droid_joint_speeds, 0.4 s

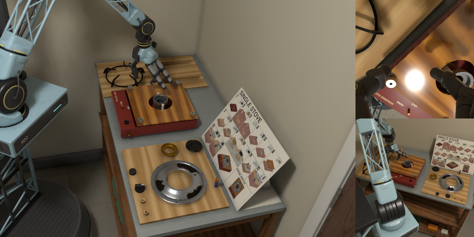R joints -82 36 -23 105 15 40 60, 364 579 133, 7 -1 -100, 99 -15 7, 71, tips 0 -55 176, 30 122 159, 0 39 178, -30 124 158. Torso joints 482. Base. Camera 999 -851 1247, -23 72 -65, 93 37 8

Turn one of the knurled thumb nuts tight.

[0.31, 0.00, 0.33, -0.10, -0.19, -0.02, -0.99, 0.71, 0.000, 0.031, 0.000, 0.000, 0.000, 0.000, 0.000, -0.019, 0.000, 0.000, 0.000, 0.000, 0.001, 0.000, 0.000, 0.000]
